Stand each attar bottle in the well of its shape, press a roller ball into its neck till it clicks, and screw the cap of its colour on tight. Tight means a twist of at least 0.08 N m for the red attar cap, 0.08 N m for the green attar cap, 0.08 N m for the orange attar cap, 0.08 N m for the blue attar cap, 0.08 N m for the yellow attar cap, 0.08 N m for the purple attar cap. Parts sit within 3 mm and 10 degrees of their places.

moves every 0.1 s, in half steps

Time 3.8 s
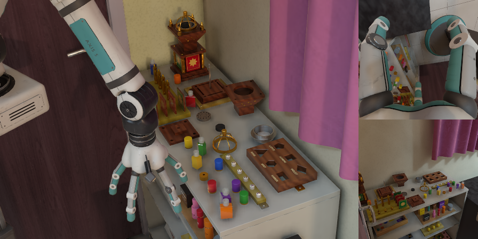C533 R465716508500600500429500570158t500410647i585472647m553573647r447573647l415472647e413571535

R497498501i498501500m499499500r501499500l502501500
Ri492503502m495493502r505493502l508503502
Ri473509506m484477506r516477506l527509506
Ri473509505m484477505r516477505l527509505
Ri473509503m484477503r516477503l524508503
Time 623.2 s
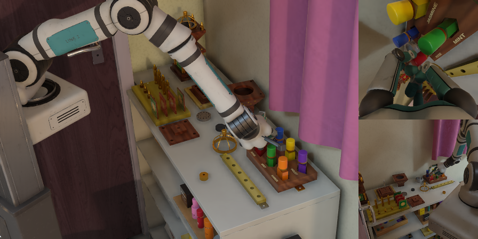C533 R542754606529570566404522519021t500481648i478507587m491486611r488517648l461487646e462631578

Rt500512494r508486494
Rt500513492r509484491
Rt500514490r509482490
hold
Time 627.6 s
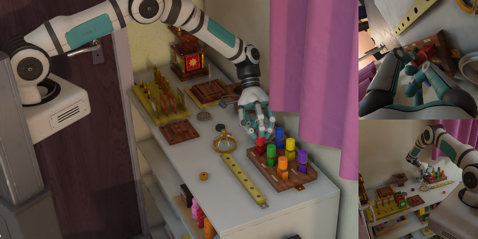C533 R542755610507571430592522532020t500484646i478507587m491486611r488517649l461487646e463646626

hold
hold
R499500497
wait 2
Rt500498501r499501500
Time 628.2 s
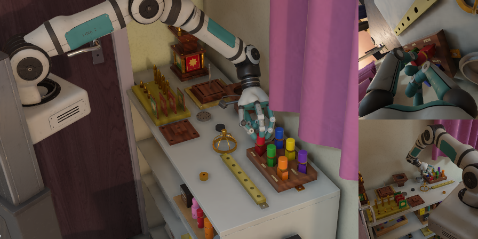C533 R542755610508571430592522532020t500484646i478507587m491486611r488517649l461487646e463646626

Rt500485499r498503500
Rt500487497r497504500
Rt500486497
Rt500498501r500501500
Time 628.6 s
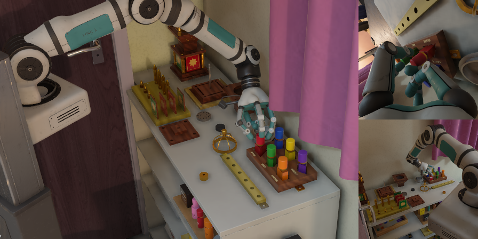C533 R542755610507571430592523532032t500470643i478507587m491486611r485520650l461487646e463647626

Rt500503503r500500499
Rr500500498
hold
Rr499501498
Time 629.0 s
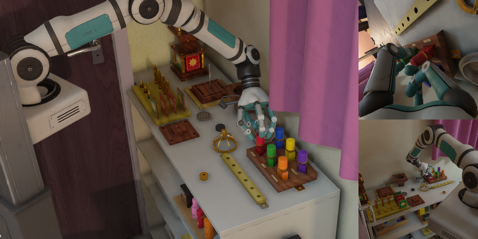C533 R542755610507571430592523532030t500473646i478507587m491486611r485520648l461487646e463646626

hold
hold
R496498499500490500500
R494496498500476500500
R493494496500462500500
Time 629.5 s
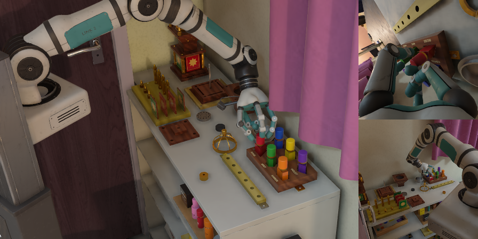C533 R542755610513571430589523540030t500473646i478507587m491486611r484521647l461487646e462643626

R491496495501452498500
R491496497501448498500
R491496497500446500500
R492496493500446500500
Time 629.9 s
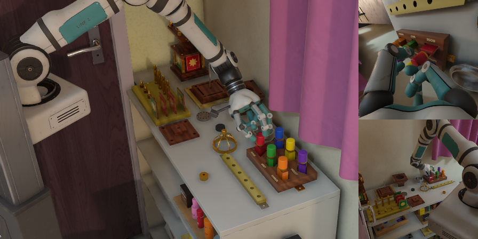C533 R541754609538570440568522570030t500473646i478507587m491486611r484521647l461487646e458630624

R492496491501448498500
R494496492501448498500
R494498494500446500500
R496498492500448500500
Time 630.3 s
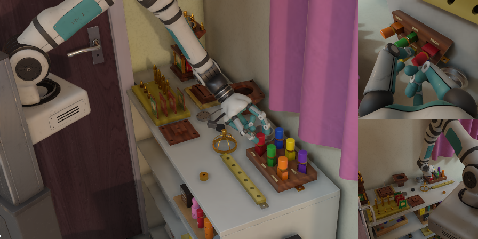C533 R541754608559570460535522591030t500473646i478507587m491486611r484521647l461487646e455622618

R496498492500452500500
R498498493500454500500
R498498493500456500500
R498498493500456500500
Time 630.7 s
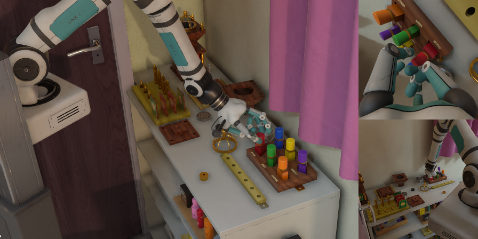C533 R540754608569571482503522597030t500473646i478507587m491486611r484521647l461487646e454618610

R498498493502458501500
R500498494503458499500
R500496494501458498500
R499498496500458500500
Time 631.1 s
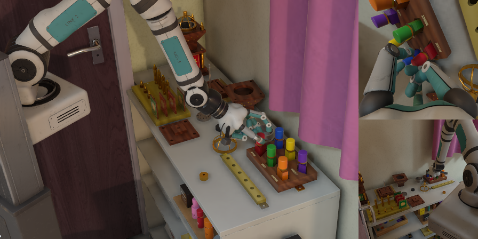C533 R541754607571570504473522594031t500473646i478507587m491486611r484521647l461487646e455617601

R501498496500456500500
R502498494500456500500
R502496494500458500500
R499498496500458500500
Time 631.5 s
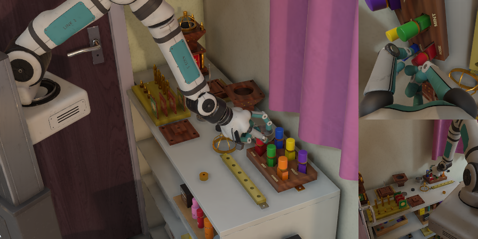C533 R541754606566571525445522581031t500473646i478507587m491486611r484521647l461487646e456618592

R501498496501456498500
R501498496503454499500
R502498494502450501500
R502498494501446498500
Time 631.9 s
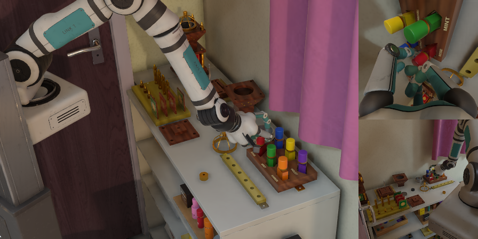C533 R542754606554570547421522558031t500473646i478507587m491486611r484521647l461487646e458622584

R504498495501446498500
R503500497503448499500
R501500498502456501500
R499498497500468500500
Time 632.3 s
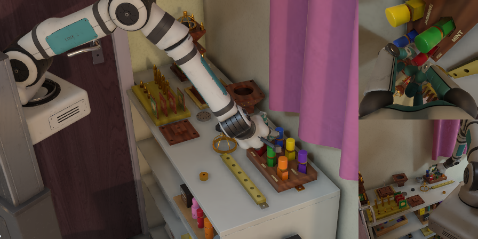C533 R543755606534569564406522526031t500473646i478507587m491486611r484521647l461487646e461630578

hold
R497498501500494500500
hold
R498498499
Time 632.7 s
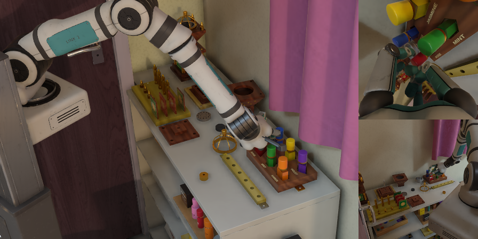C533 R543754605528569566404522518031t500473646i478507587m491486611r484521647l461487646e462632578

Rt500510500r506492500
hold
hold
Rt500505500r504494499
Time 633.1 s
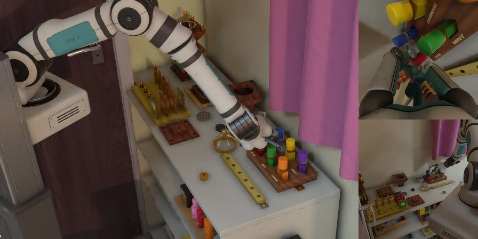C533 R542754605528569566404522518022t500481647i478507587m491486611r488517648l461487646e462632578

Rt500508498r506491497
Rt500511497r508488495
Rt500513495r509486493
Rt500514493r510484490
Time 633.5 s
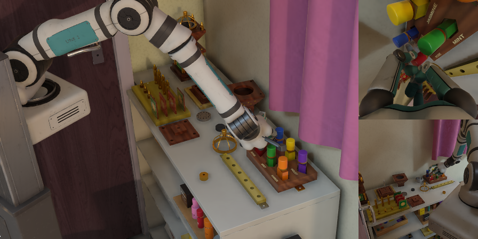C533 R542754605528569566404522518020t500483648i478507587m491486611r489518649l461487646e462632578

Rt500515491r510482490
hold
hold
R496498501500510500500
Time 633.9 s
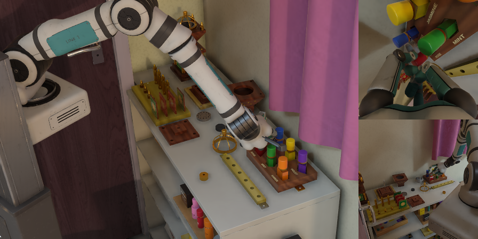C533 R543754605529569566404522519020t500484647i478507587m491486611r489518649l461487646e462632578

R495498503501520498500
R492498504499530497500
R492498504498538499500
R492498504497542501500
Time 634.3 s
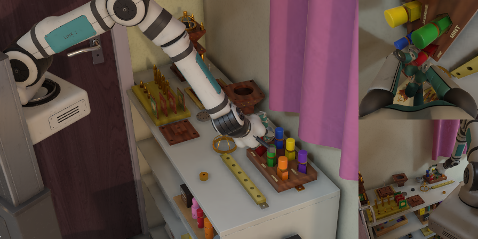C533 R542754606544569557412522542020t500484647i478507587m491486611r489519649l461487646e460626580

R492500504497544501500
R492500506497544501500
R492500506498544499500
R494500506498542499500
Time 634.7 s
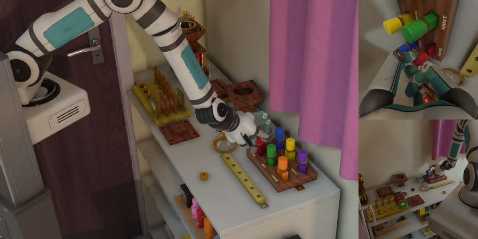C533 R541754606560570539430522568020t500484647i478507587m491486611r489518649l461487646e457621586

R494500506498542499500
R494500504498542499500
R496500505498542499500
R496500507500542500500
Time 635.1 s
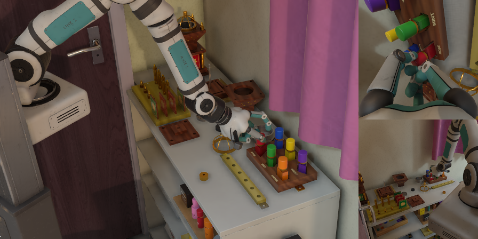C533 R541754607568571519454522586020t500484647i478507587m491486611r489518649l461487646e456618594

R496500507500542500500
R498500506498542499500
R500500506498542499500
R500500506498542499500
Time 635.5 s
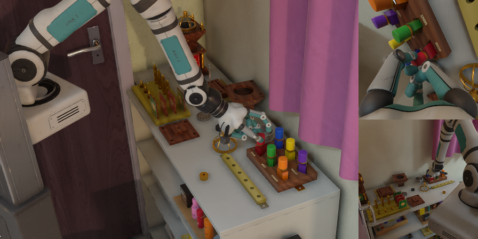C533 R540754608571571497483522596020t500484647i478507587m491486611r488518649l461487646e455617603

R500498506498540499500
R500498506500542500500
R501500504500544500500
R501500504498544499500
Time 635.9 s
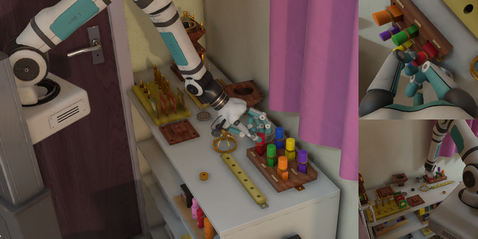C533 R540754608566571475513522597020t500484647i478507587m491486611r489518649l461487646e454619612

R501500504498544499500
R501500504500544500500
R501500504500544500500
R503500503500544500500
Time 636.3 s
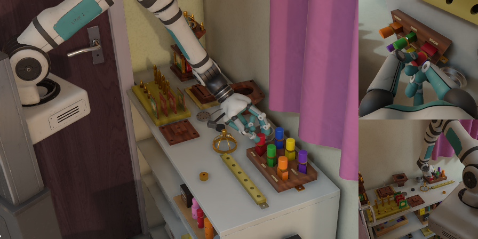C533 R541754609555571456543522588020t500484647i478507587m491486611r489518649l461487646e455623619

R503500503498544499500
R503500503497544501500
R503500503499544502500
R504500501500546500500
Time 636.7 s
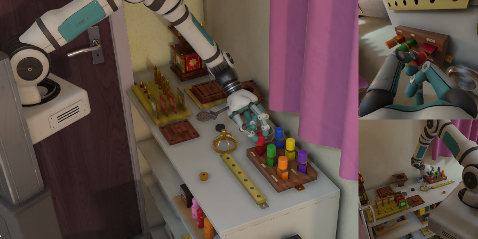C533 R541755610538571440568522569020t500484647i478507587m491486611r490518649l461487646e457630624

R504500499500546500500
R502500501500538500500
R500500500500528500500
R499500497500518500500
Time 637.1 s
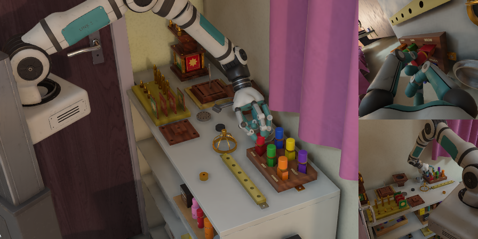C533 R542755610522571433583522551019t500483648i478507587m491486611r491518648l461487646e460637626

hold
R497500497498504499500
hold
Rt500498499r505486493
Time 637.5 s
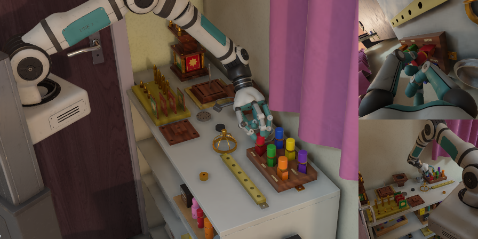C533 R541755611521571432584522549019t500483648i478507587m491486611r491518648l461487646e461639626

Rt500487497r496506500
Rt500487497r494509500
Rt500487496r496512501
R501496496500500500500t500494500r497506501
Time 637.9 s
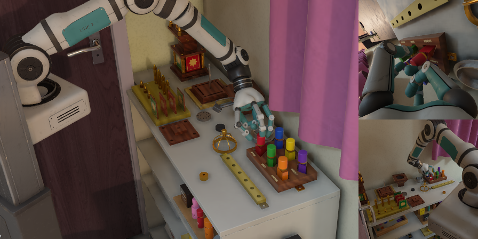C533 R541755610520571432584522549035t500467644i478507587m491486611r487525648l461487646e461639626

Rt500501502r500499501
Rt500506502r499497500
Rt500506501r499496499
Rr498498498
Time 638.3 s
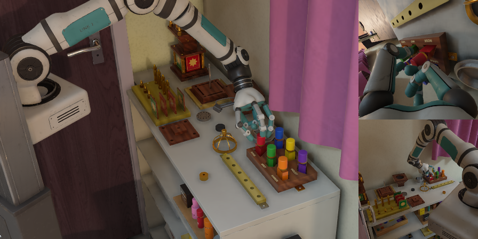C533 R541755610520571432584522549031t500472647i478507587m491486611r486522648l461487646e461639626

Rt500502500
hold
hold
R499498497500488500500
R497498497500476500500
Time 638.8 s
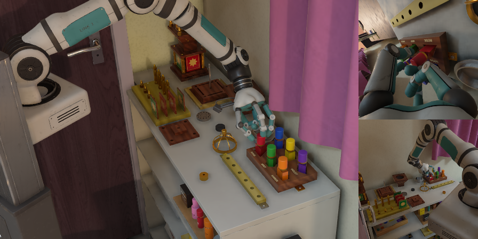C533 R542755610523571433583523552030t500473647i478507587m491486611r485522646l461487646e460638626

R493496496500462500500
R492496493501450498500
R492496491501446498500
R492496491500446500500
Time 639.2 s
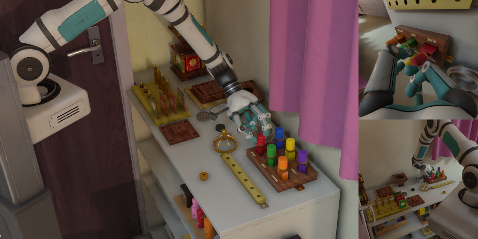C533 R541754609544570444561522576031t500473647i478507587m491486611r485522646l461487646e457628623

R494498492500446500500
R494498494500446500500
R496498492500448500500
R496498492500452500500
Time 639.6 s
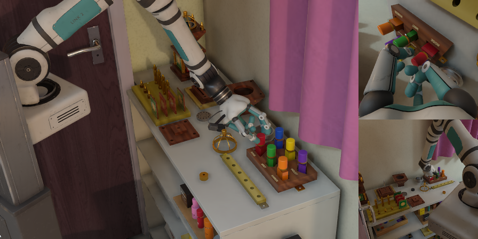C533 R541754608562570465527523594031t500473647i478507587m491486611r485522646l461487646e455621616

R496498492502456501500
R498498493503456499500
R500496494501456498500
R498498493500458500500
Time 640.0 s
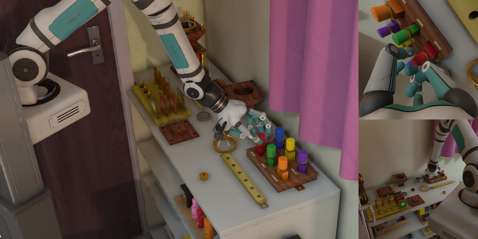C533 R541754607570571488495522597031t500473647i478507587m491486611r485522646l461487646e455618608

R500498494500458500500
R499498496500458500500
R501496496501458498500
R502496494501458498500
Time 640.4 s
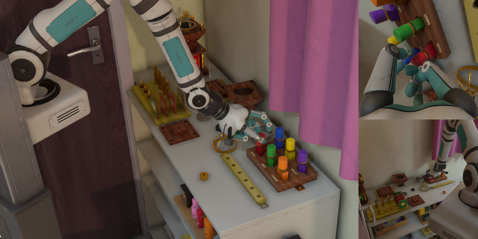C533 R541754607570571509466522591031t500473647i478507587m491486611r485522646l461487646e455617599

R500498494500462500500
R499498496500468500500
R498500499500478500500
hold
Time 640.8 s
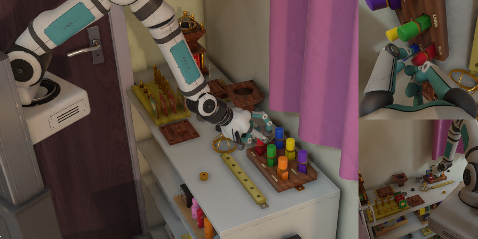C533 R541754606567571524447522582031t500473647i478507587m491486611r485522646l461487646e456618592

R497498501500496500500
hold
hold
Rt500502500r501498500
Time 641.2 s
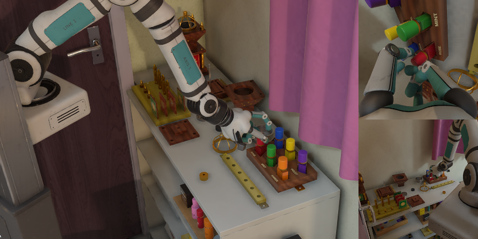C533 R541755607566571526445522580030t500473647i478507587m491486611r485522646l461487646e456618592

Rt500511500r505492500
Rt500510500
Rr505493500
Rt500505499r505493499
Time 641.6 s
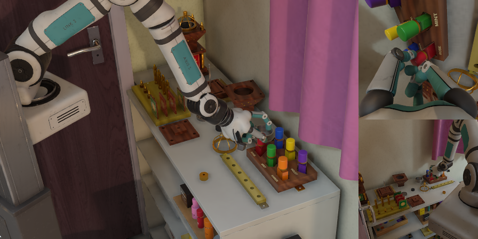C533 R541754607566571526445522580022t500481648i478507587m491486611r488517648l461487646e456618592

Rt500508498r507490497
Rt500511496r508488495
Rt500513494r509485492
Rt500514491r510483490
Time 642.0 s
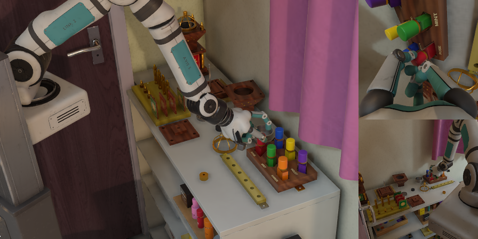C533 R541754607566571526445522580020t500483648i478507587m491486611r489517649l461487646e456618592

Rt500515490r508482490
hold
hold
hold
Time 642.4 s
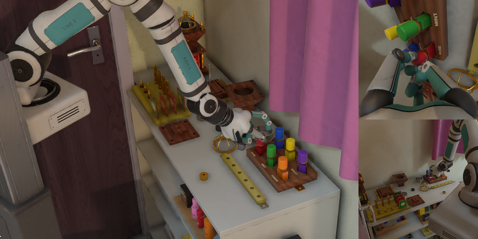C533 R541754607566571526445522580020t500484646i478507587m491486611r489518649l461487646e456618592

R498498499500508500500
R497498501500518500500
R496498505500528500500
R496498505500536500500
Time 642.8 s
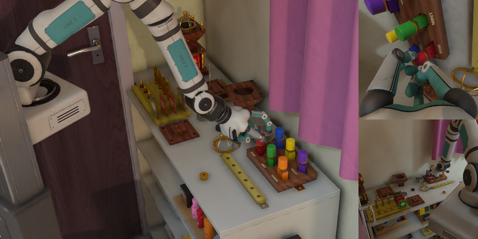C533 R541754607569571516458521588019t500483647i478507587m491486611r491518649l461487646e456617595

R496498505498542499500
R496498505498542499500
R497500503500542500500
R499500504500542500500
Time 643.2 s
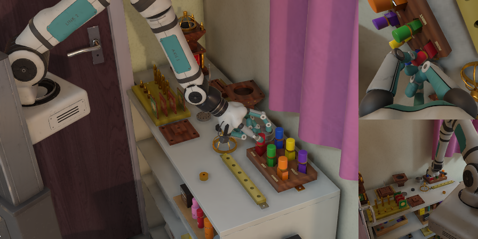C533 R540754608570571495486521597018t500483647i478507587m491486611r493517648l461487646e455617604

R499500502500534500500
R499500502498524499500
R499500497498514499500
R499500497
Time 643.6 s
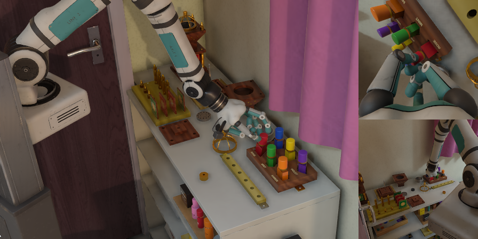C533 R540754608569571484500522598014t500488644i478507587m491486611r491514648l461487646e454618609

hold
hold
Rt500485500r494507500
Rt500486498
Rt500485498r495508499
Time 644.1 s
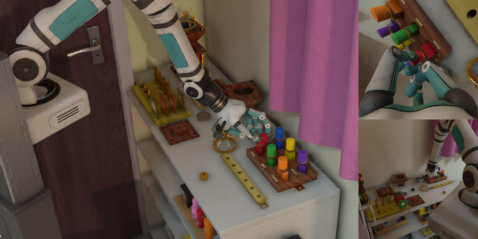C533 R540755608569571484500522598023t500479643i478507587m491486611r488517647l461487646e455618610

Rt500495501r495507500
Rt500500503r498503500
Rt500502503r499500501
Rt500501502r500499500
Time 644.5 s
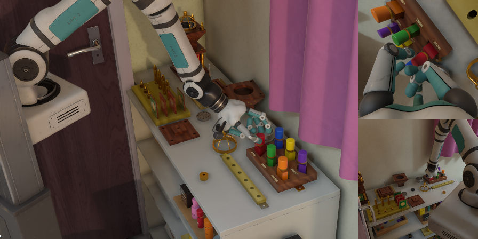C533 R540755608569571484501522598030t500475645i478507587m491486611r484523647l461487646e455618609

hold
Rt500499501
Rt500499501
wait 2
R499498497500494500500
R499498497500486500500
